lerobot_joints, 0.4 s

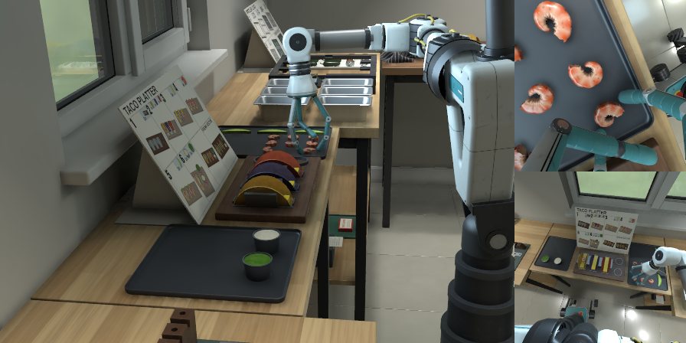R joints 102 98 -97 101 -82 93 68, 362 -496 15, -8 16 -98, -42 89 18, 64, tips 0 53 154, 27 15 200, -27 15 199. Torso joints 276. Camera 385 1229 614, 6 -93 -36, -100 -5 -4
{"j1.pos": 101.8, "j2.pos": 97.8, "j3.pos": -96.6, "j4.pos": 100.8, "j5.pos": -81.9, "j6.pos": 93.4, "j7.pos": 68.0, "grip.pos": 36, "thumb_x.pos": 0.0, "thumb_y.pos": 52.9, "thumb_z.pos": 154.4, "index_x.pos": 27.0, "index_y.pos": 15.3, "index_z.pos": 199.6, "middle_x.pos": -26.6, "middle_y.pos": 15.4, "middle_z.pos": 199.3, "t1.pos": 276.5}

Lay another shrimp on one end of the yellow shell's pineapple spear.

{"j1.pos": 101.8, "j2.pos": 97.8, "j3.pos": -96.6, "j4.pos": 100.8, "j5.pos": -81.9, "j6.pos": 93.4, "j7.pos": 68.0, "grip.pos": 32, "thumb_x.pos": 0.0, "thumb_y.pos": 53.0, "thumb_z.pos": 154.2, "index_x.pos": 21.0, "index_y.pos": 11.7, "index_z.pos": 200.4, "middle_x.pos": -21.4, "middle_y.pos": 12.7, "middle_z.pos": 200.1, "t1.pos": 276.5}
